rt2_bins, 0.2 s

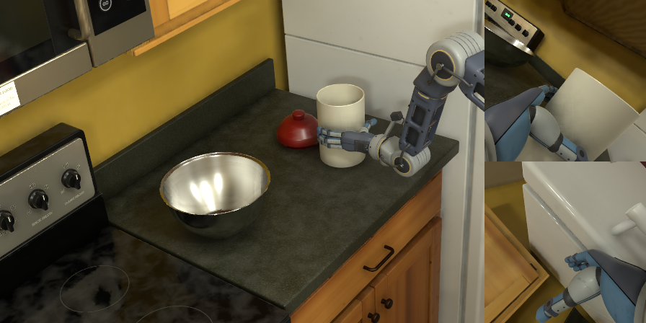R 631 -193 535, 88 45 13, 44 -89 9, 81, tips 13 -10 103, 18 89 104, 3 90 105, -11 90 102. L 858 1 111, 77 -64 0, -64 -77 0, 81, tips 13 31 89, 18 -111 89, 3 -111 91, -11 -111 88. Camera -182 1481 1163, 59 -61 -53, -76 -64 -10

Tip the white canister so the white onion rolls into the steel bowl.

0 128 128 128 128 128 128 0 128 128 128 128 128 128 128 128 128 128 128 128 129 127 126 128 128 128 0 128 128 128 128 128 128 128 128 128 128 128 128
